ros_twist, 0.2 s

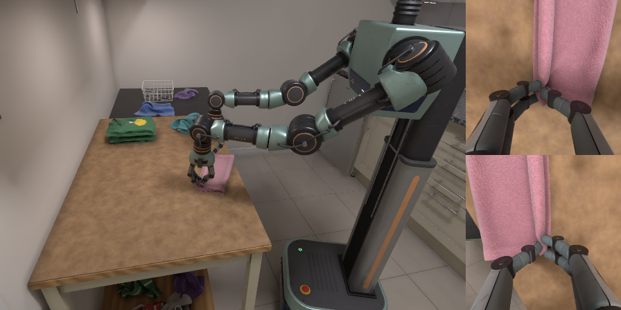R 640 -99 31, 5 15 -99, 100 0 5, 0, tips 0 -9 145, 12 4 148, -12 6 144. L 633 123 32, 5 -16 -99, -100 0 -5, 0, tips 0 3 144, 12 -10 144, -12 -11 147. Base. Camera 451 944 632, 7 -86 -50, -99 -12 5

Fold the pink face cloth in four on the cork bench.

right_twist: {linear: {x: -0.022, y: 0.000, z: 0.018}, angular: {x: 0.00, y: 0.00, z: 0.04}}
right_gripper: {position: 0.000}
right_thumb: {thumb_x: 0.000, thumb_y: 0.000, thumb_z: 0.000}
right_index: {index_x: 0.000, index_y: 0.000, index_z: 0.000}
right_middle: {middle_x: 0.000, middle_y: 0.000, middle_z: 0.000}
left_twist: {linear: {x: -0.025, y: 0.002, z: 0.019}, angular: {x: 0.00, y: 0.00, z: 0.00}}
left_gripper: {position: 0.000}
left_thumb: {thumb_x: 0.000, thumb_y: 0.000, thumb_z: 0.000}
left_index: {index_x: 0.000, index_y: 0.000, index_z: 0.000}
left_middle: {middle_x: 0.000, middle_y: 0.000, middle_z: 0.000}
cmd_vel: {linear: {x: 0.000, y: 0.000}, angular: {z: 0.00}}
